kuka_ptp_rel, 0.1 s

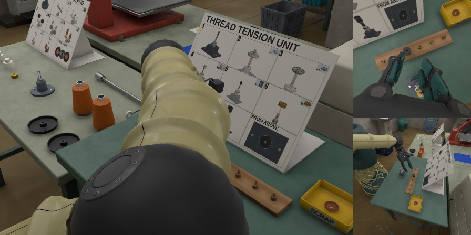R joints 138 41 50 111 -83 -70 -81, 754 -216 109, 39 -13 -91, -59 -80 -14, 42. Torso joints 430. Camera 251 -683 620, 56 63 -54, 75 -67 0

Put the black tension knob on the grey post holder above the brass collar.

PTP_REL {A1 -1.52, A2 -0.98, A3 0.44, A4 -3.24, A5 3.68, A6 -1.60, A7 1.69}
